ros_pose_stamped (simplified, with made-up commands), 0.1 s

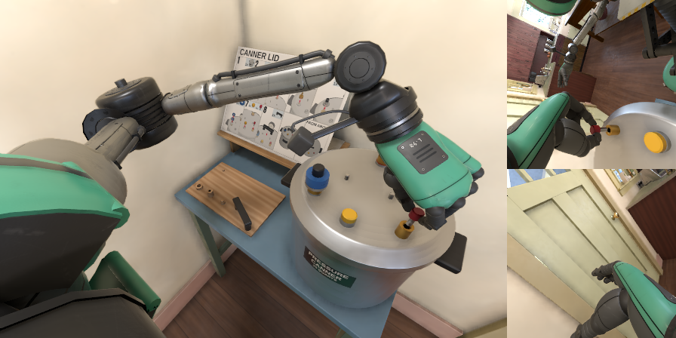R 365 -452 282, 96 22 -16, 23 -97 6, 96, tips 15 -12 123, 21 106 124, 4 106 125, -13 107 122, -28 104 102. L 402 -1 324, 36 -23 -91, 53 85 -1, 3, tips 16 -34 124, 16 -60 125, 7 -45 62, -10 -43 56, -22 -42 51. Base. Head 38 38. Camera 120 53 606, 55 48 -68, 61 -79 -7
right_pose: {position: {x: 0.3648, y: -0.4520, z: 0.2821}, orientation: {x: -0.755, y: -0.108, z: -0.644, w: 0.052}}
right_gripper: {position: 0.0960}
right_thumb: {thumb_x: 0.0149, thumb_y: -0.0120, thumb_z: 0.1231}
right_index: {index_x: 0.0211, index_y: 0.1056, index_z: 0.1242}
right_middle: {middle_x: 0.0039, middle_y: 0.1063, middle_z: 0.1253}
right_ring: {ring_x: -0.0125, ring_y: 0.1067, ring_z: 0.1216}
right_little: {little_x: -0.0281, little_y: 0.1044, little_z: 0.1022}
left_pose: {position: {x: 0.4025, y: -0.0006, z: 0.3239}, orientation: {x: 0.267, y: 0.939, z: -0.063, w: 0.207}}
left_gripper: {position: 0.0030}
left_thumb: {thumb_x: 0.0157, thumb_y: -0.0342, thumb_z: 0.1242}
left_index: {index_x: 0.0163, index_y: -0.0598, index_z: 0.1253}
left_middle: {middle_x: 0.0067, middle_y: -0.0446, middle_z: 0.0624}
left_ring: {ring_x: -0.0100, ring_y: -0.0431, ring_z: 0.0558}
left_little: {little_x: -0.0218, little_y: -0.0419, little_z: 0.0509}
base: {forward: 0.0000, left: 0.0000, turn_left: 0.000}
head: {pan: 0.659, tilt: 0.661}

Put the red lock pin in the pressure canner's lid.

right_pose: {position: {x: 0.3648, y: -0.4518, z: 0.2821}, orientation: {x: -0.755, y: -0.108, z: -0.644, w: 0.052}}
left_pose: {position: {x: 0.4034, y: 0.0009, z: 0.3163}, orientation: {x: 0.266, y: 0.939, z: -0.068, w: 0.208}}
left_gripper: {position: 0.0005}
left_thumb: {thumb_x: 0.0172, thumb_y: -0.0451, thumb_z: 0.1211}
left_index: {index_x: 0.0176, index_y: -0.0499, index_z: 0.1221}
left_middle: {middle_x: 0.0067, middle_y: -0.0441, middle_z: 0.0631}
left_ring: {ring_x: -0.0101, ring_y: -0.0434, ring_z: 0.0557}
left_little: {little_x: -0.0211, little_y: -0.0410, little_z: 0.0515}
base: {forward: 0.0001, left: 0.0000, turn_left: 0.000}
